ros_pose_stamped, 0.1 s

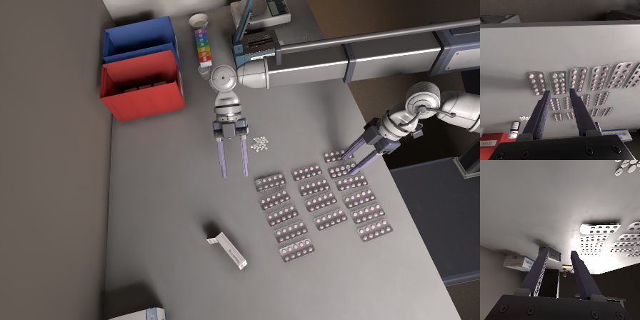R 810 -79 79, 10 71 -69, -99 14 0, 44. L 506 -56 38, 50 4 -87, -7 100 0, 38. Camera 782 308 790, 1 -51 -86, -98 17 -12
right_pose: {position: {x: 0.8096, y: -0.0785, z: 0.0787}, orientation: {x: -0.603, y: 0.695, z: 0.256, w: 0.295}}
right_gripper: {position: 0.0440}
left_pose: {position: {x: 0.5057, y: -0.0560, z: 0.0381}, orientation: {x: -0.033, y: 0.965, z: 0.010, w: 0.259}}
left_gripper: {position: 0.0384}

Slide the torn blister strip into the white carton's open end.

right_pose: {position: {x: 0.8095, y: -0.0785, z: 0.0786}, orientation: {x: -0.603, y: 0.695, z: 0.257, w: 0.296}}
left_pose: {position: {x: 0.5012, y: -0.0569, z: 0.0324}, orientation: {x: -0.033, y: 0.971, z: 0.007, w: 0.236}}
left_gripper: {position: 0.0154}
